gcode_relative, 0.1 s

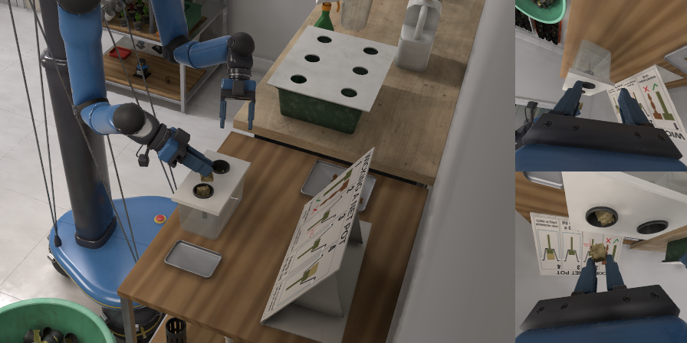R 458 -350 211, 82 14 -55, -29 94 -18, 20. L 462 -120 183, 19 -68 -71, 96 27 0, 66. Base. Camera 863 -1458 1249, -18 73 -66, 95 29 6

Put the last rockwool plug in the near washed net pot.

T1 G91 G1 X0.4 Y24.7 Z-4.7 A1.2 B2.2 C2.3 S17.7
